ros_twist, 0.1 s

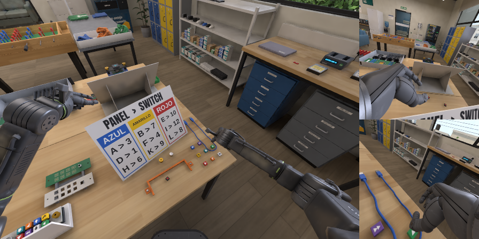R 575 -188 46, 19 28 -94, 82 -57 -1, 13, tips 14 21 90, 14 57 91, 5 37 63, -8 34 56, -18 33 50. L 532 320 349, 60 -51 -62, -65 -76 0, 12, tips 13 -22 104, 13 -57 105, 6 -37 62, -8 -34 55, -18 -33 50. Base. Head 0 48. Camera 132 1 689, 67 0 -75, 0 -100 0

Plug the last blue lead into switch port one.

right_twist: {linear: {x: 0.000, y: 0.000, z: 0.000}, angular: {x: 0.00, y: 0.00, z: 0.00}}
right_gripper: {position: 0.011}
right_thumb: {thumb_x: 0.000, thumb_y: -0.037, thumb_z: 0.006}
right_index: {index_x: -0.009, index_y: 0.037, index_z: 0.008}
right_middle: {middle_x: 0.000, middle_y: -0.001, middle_z: 0.011}
right_ring: {ring_x: -0.010, ring_y: -0.001, ring_z: 0.021}
right_little: {little_x: 0.000, little_y: 0.000, little_z: 0.020}
left_twist: {linear: {x: 0.000, y: 0.000, z: 0.000}, angular: {x: 0.00, y: 0.00, z: 0.00}}
left_gripper: {position: 0.012}
left_thumb: {thumb_x: 0.000, thumb_y: 0.000, thumb_z: 0.000}
left_index: {index_x: 0.000, index_y: 0.000, index_z: 0.000}
left_middle: {middle_x: 0.000, middle_y: 0.000, middle_z: 0.000}
left_ring: {ring_x: 0.000, ring_y: 0.000, ring_z: 0.000}
left_little: {little_x: 0.000, little_y: 0.000, little_z: 0.000}
cmd_vel: {linear: {x: 0.000, y: 0.000}, angular: {z: 0.00}}
head: {pan: 0.00, tilt: 0.00}
